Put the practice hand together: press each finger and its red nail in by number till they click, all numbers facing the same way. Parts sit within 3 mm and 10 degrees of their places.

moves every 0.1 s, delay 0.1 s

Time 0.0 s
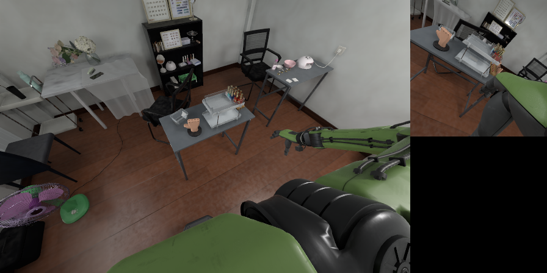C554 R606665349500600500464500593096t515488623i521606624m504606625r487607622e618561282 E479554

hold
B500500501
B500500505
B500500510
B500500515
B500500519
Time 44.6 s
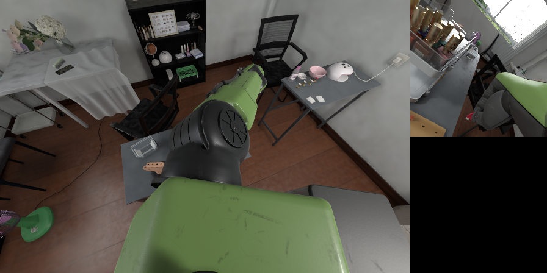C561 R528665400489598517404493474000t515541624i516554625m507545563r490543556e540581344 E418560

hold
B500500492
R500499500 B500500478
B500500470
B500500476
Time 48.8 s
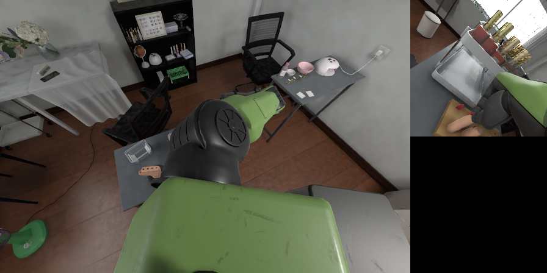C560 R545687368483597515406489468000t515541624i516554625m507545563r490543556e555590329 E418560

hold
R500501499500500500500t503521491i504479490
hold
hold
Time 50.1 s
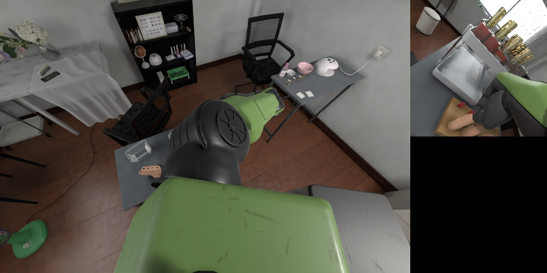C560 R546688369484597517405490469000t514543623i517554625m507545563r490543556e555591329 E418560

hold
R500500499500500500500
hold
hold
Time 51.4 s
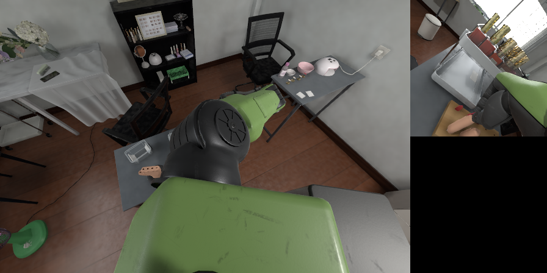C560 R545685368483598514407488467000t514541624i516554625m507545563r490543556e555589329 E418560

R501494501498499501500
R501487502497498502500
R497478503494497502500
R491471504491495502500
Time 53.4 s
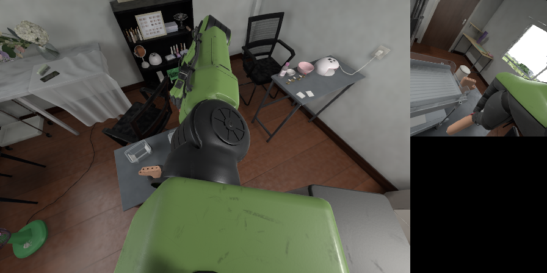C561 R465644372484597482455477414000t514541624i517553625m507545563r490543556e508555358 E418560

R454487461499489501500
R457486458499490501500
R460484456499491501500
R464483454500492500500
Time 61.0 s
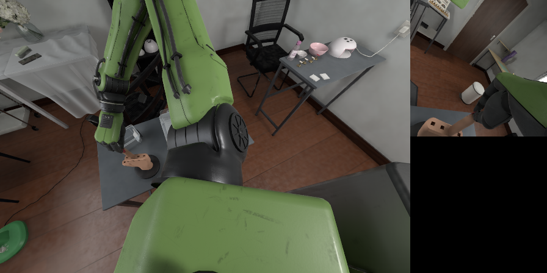C560 R427615298482597484492483402000t513545622i517556626m507545563r490543556e480519348 E418560

hold
R500506501499500499500
R500501500499499498500
R500498500499499498500
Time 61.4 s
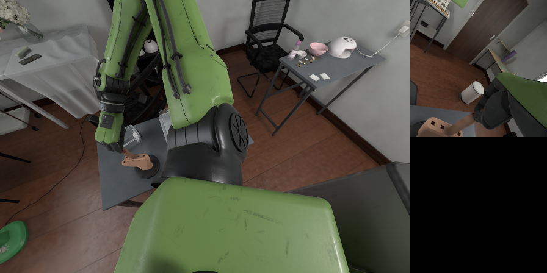C560 R427614298482597484492482402000t513544623i516556626m507545563r490543556e480520349 E418560

R500496500
R500496500500500499500
Rt503521490i504479490
hold
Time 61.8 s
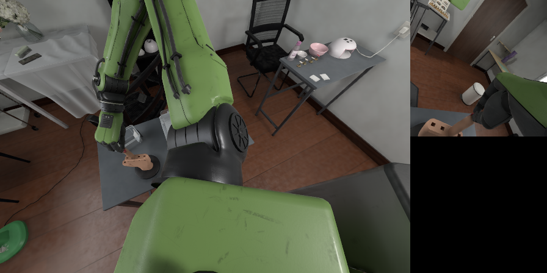C561 R428614298484597483492482402000t514542624i517554625m507545563r490543556e480519348 E418560

hold
hold
R500499499t502514494i503486494
R500501499t500503499i500497499
Rt500499500i500501500
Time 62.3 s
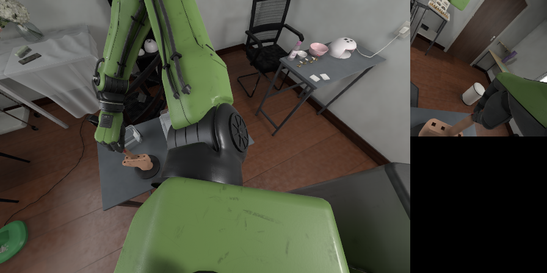C560 R428614298484597483492482402000t514542623i517554626m507545563r490543556e480519348 E418560

Rt500497500i499502500
Rt500497500i499503500
Rt500495500i499505499m500500501r500500501
Rt501493501i499506500m500499505r500499505
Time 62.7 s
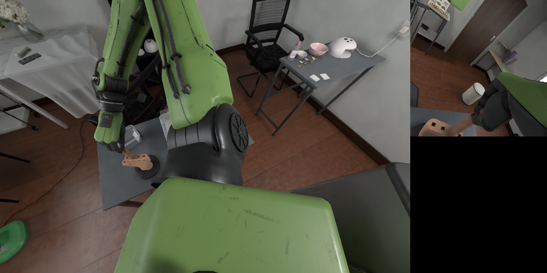C560 R428614298484597483492482402000t513539624i516557626m507545563r490543556e480519348 E418560

Rt501494501m500499504r500497506
Rt501495500m500499507r500498507
Rm500500504r500499505
Rm500501504r500500504
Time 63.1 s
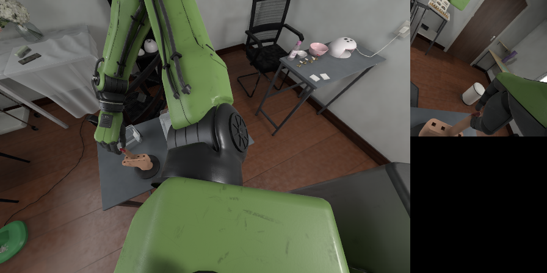C560 R428614298484597483492482402006t514532624i515563626m507544569r490540563e480519348 E418560

R499496499m500500502e500496501
R499490499m499500502e500489501
R500483500m499500502e501484500
R500477500500500501500m500500502e501478500
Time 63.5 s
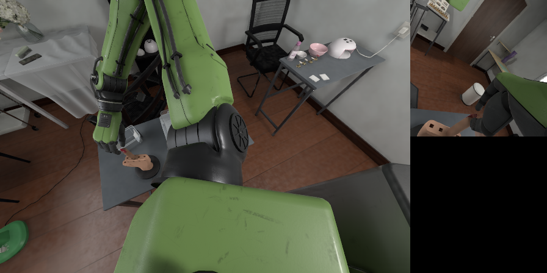C561 R427613298484597483492482402007t514531624i515563626m506544572r490540566e480519347 E418561

R500475500m500500502e501477500
R501475500e500476499
R501477500e500477500
R501477500e500477500
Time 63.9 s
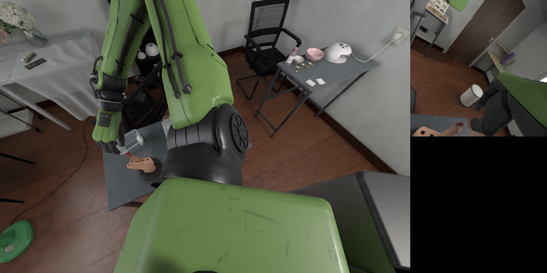C560 R427613298484597483492482402007t515531624i515563626m506544574r490540566e480519348 E418560

R501477500e500477500
R501477500e500477500
R501477500e500477500
R501477500e500477500
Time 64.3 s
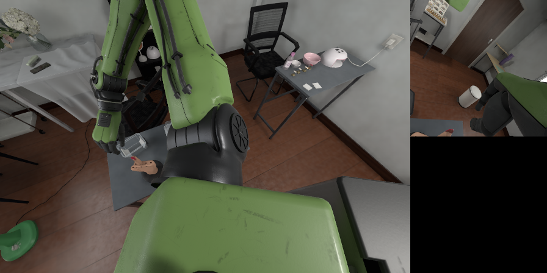C560 R427613298484597483492482402007t515531624i515563626m506544574r490540566e480520348 E418560

R501478501e499478500
R501482501e499480501
R501489500e499486501
hold
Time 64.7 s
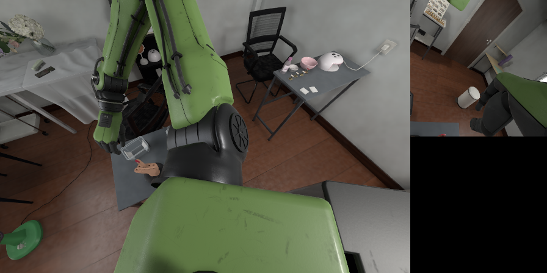C560 R427614298483597483492482402007t515531624i515563626m506544574r490540566e480520348 E418560

hold
hold
hold
R503505508497503495500
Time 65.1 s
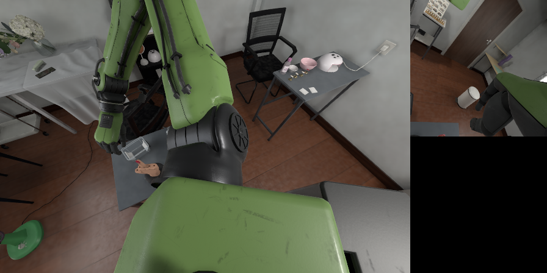C561 R427614298483597483492482402007t515531624i515563626m506544574r490540566e480519348 E418560

R507512518492506490500
R513519530488509486500
R520523540486511483500
R527525547486513482500
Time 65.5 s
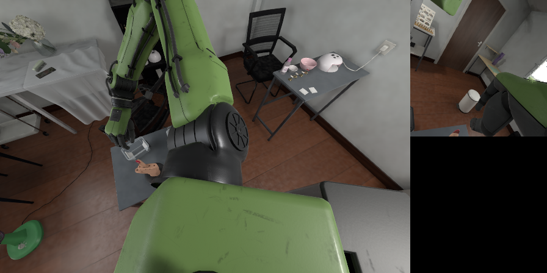C560 R432620307497596471479471407007t515531624i515563626m506544574r490540566e483527352 E418560

R532525549487514483500
R534524549490514485500
R536522548492514487500
R538520548494515489500
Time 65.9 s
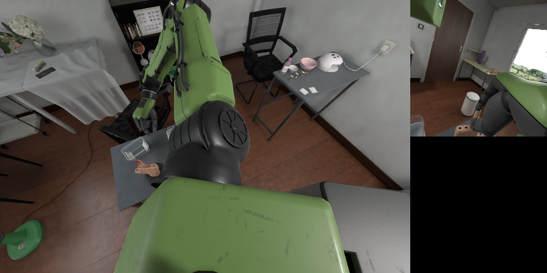C560 R446630327510588453453463420007t515531624i515563626m506544574r490540566e493542357 E418560

R540519548496515491500
R542518546498515492500
R543516544500515493500
R544515543502515494500
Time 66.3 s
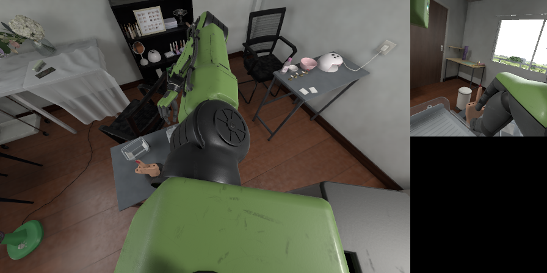C561 R464638347509583446431466436007t515531624i515563626m506544574r490540566e505553358 E418560

R546514542504515495500
R548514540506515496500
R550514538507515497500
R551514535509515497500
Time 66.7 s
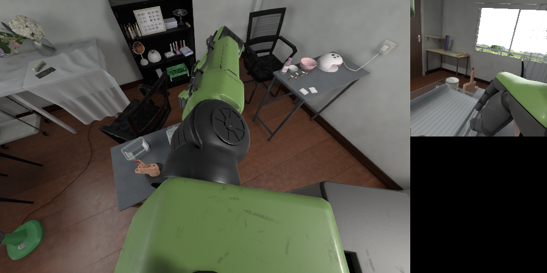C561 R484644365502586449416474452007t515531624i515563626m506544574r490540566e518561356 E418560

R552515532510515498500
R554516529512515499500
R555519524513514500500
R556523516515511501500
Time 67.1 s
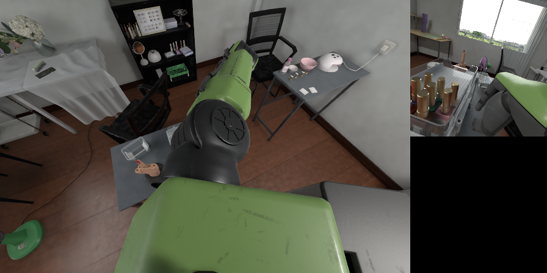C561 R507651379494593463407482469007t515531624i515563626m506544574r490540566e530568352 E418560

R555528506516508502500
R549535491515504504500
R541540477515500507500
R531544467515497508500
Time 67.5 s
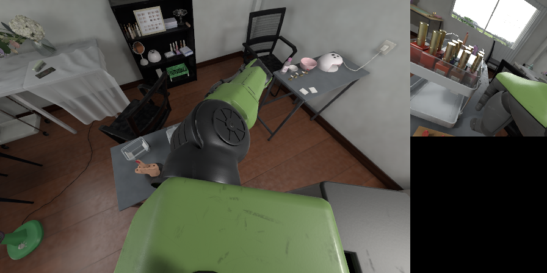C561 R529665379486598485405482475007t515531624i515563626m506544574r490540566e542577344 E418560

R521544462515495508500
R510538466514494506500
R503530475512495504500
R499517487507497502500
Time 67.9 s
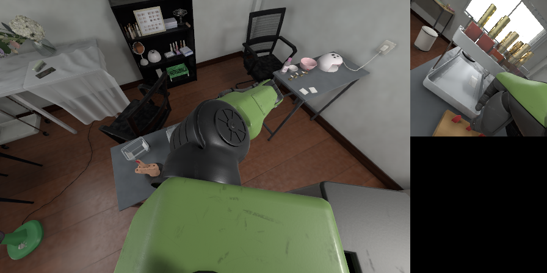C560 R536682366475597505409478464007t515531624i515563626m506544574r490540566e553587332 E418560

R499505496
hold
R500499500500500500500
Rt500502501i500498500
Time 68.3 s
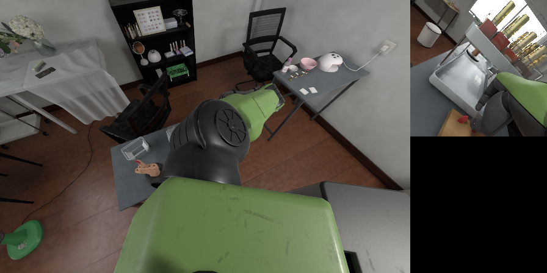C561 R536685364474596508410479462007t515531624i515563626m506544574r490540566e554589330 E418560

R498501498t501503499i501494498
R495503497t500502501i500498500
R494507497501501499500
R495511497503502499500
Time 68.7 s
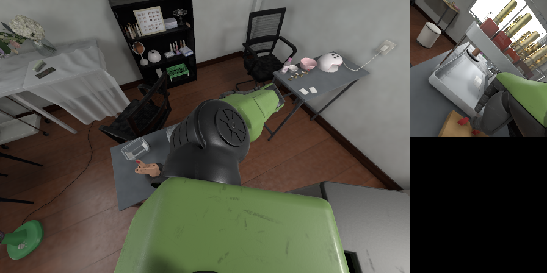C560 R535686363474596509410479462003t515533624i516560625m506544574r490540566e554589330 E418560

R497513498504502499500
R499513498504503498500
R500511499503503498500
R500508499502502499500
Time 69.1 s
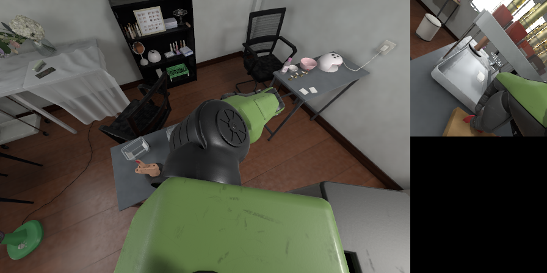C560 R534691362477596514408483464004t515533625i515561626m506544574r490540566e555591328 E418560

R500505500
R500502500501501500500
hold
R500499500500500500500
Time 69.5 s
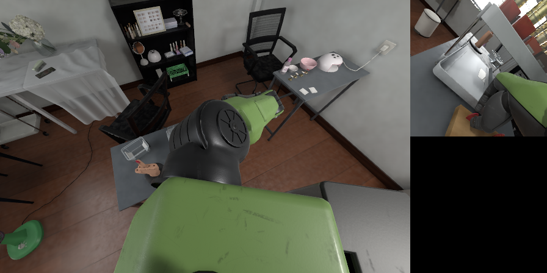C560 R534693362477596517407484466004t515533625i515561626m506544574r490540566e555592327 E418560

hold
hold
Rt500507500i501494500
hold
Rt500507499i501493499
